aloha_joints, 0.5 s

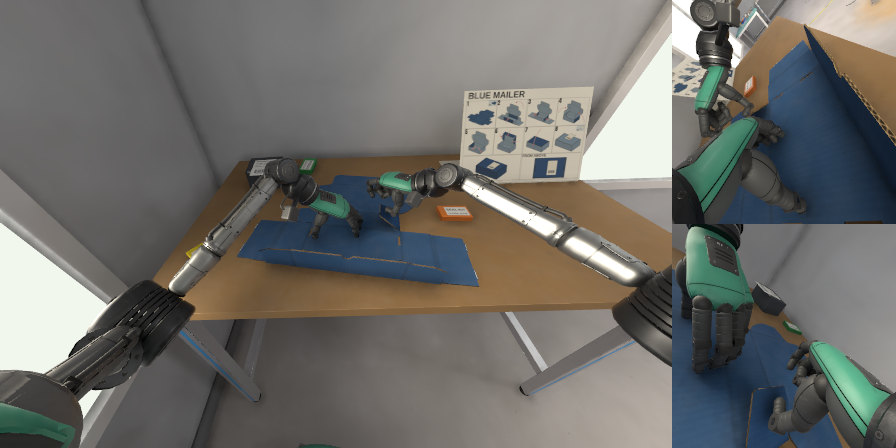R joints 81 24 -74 63 97 -35 -30, 686 -1 44, 22 29 -93, 56 74 36, 28, tips 16 17 106, 16 76 108, 6 44 74, -10 40 66, -21 39 59. L joints 53 25 -30 85 66 -82 -47, 577 103 15, 12 1 -99, -26 97 -2, 93, tips 13 9 123, 20 -99 125, 4 -98 125, -13 -100 122, -28 -98 106. Torso joints 220. Base. Camera 150 15 420, 75 16 -65, 18 -98 -3
[0.920, 0.438, -0.529, 1.484, 1.148, -1.430, -0.821, 0.97, 0.013, 0.009, 0.123, 0.020, -0.099, 0.125, 0.004, -0.098, 0.125, -0.013, -0.100, 0.122, -0.028, -0.098, 0.106, 1.407, 0.423, -1.294, 1.097, 1.691, -0.613, -0.518, 0.29, 0.016, 0.017, 0.106, 0.016, 0.076, 0.108, 0.006, 0.044, 0.074, -0.010, 0.040, 0.066, -0.021, 0.039, 0.059, 0.220, 0.000, 0.000, 0.000]

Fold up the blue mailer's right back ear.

[0.898, 0.434, -0.529, 1.445, 1.157, -1.405, -0.862, 0.93, 0.015, 0.005, 0.124, 0.021, -0.099, 0.125, 0.004, -0.099, 0.125, -0.012, -0.099, 0.122, -0.028, -0.100, 0.105, 1.355, 0.338, -1.287, 1.010, 1.679, -0.555, -0.558, 0.29, 0.016, 0.017, 0.106, 0.016, 0.077, 0.108, 0.006, 0.044, 0.074, -0.010, 0.040, 0.066, -0.021, 0.039, 0.059, 0.219, 0.000, 0.000, 0.000]
